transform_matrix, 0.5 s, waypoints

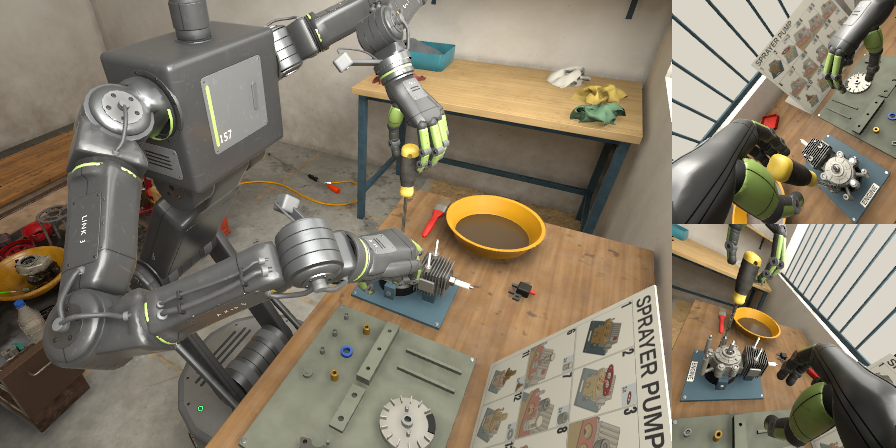R 477 -140 1013, -3 33 -95, 49 83 27, 46, tips 15 16 124, 23 77 125, 6 77 125, -10 40 66, -21 39 59. L 423 75 1102, -1 1 -100, -93 36 1, 47, tips 15 -16 124, 21 -77 126, 4 -77 126, -12 -78 121, -28 -80 109. Base. Camera 651 -596 1476, -40 70 -60, 87 48 -2
right matrix: -0.871 0.491 -0.025 0.477 0.457 0.828 0.325 -0.140 0.180 0.272 -0.945 1.013; gripper: 0.046; thumb: 0.015 0.016 0.124; index: 0.023 0.077 0.125; middle: 0.006 0.077 0.125; ring: -0.010 0.040 0.066; little: -0.021 0.039 0.059
left matrix: -0.364 -0.931 -0.013 0.423 -0.931 0.364 0.007 0.075 -0.001 0.014 -1.000 1.102; gripper: 0.047; thumb: 0.015 -0.016 0.124; index: 0.021 -0.077 0.126; middle: 0.004 -0.077 0.126; ring: -0.012 -0.078 0.121; little: -0.028 -0.080 0.109
base: 0.000 0.000 0.000

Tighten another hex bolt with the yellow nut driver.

right matrix: -0.870 0.493 -0.025 0.477 0.459 0.826 0.328 -0.140 0.183 0.273 -0.944 1.013; thumb: 0.015 0.015 0.124; ring: -0.010 0.041 0.065
left matrix: 0.576 -0.817 -0.009 0.425 -0.817 -0.576 0.002 0.074 -0.007 0.006 -1.000 1.102; index: 0.021 -0.077 0.125; ring: -0.012 -0.077 0.121; little: -0.027 -0.080 0.109
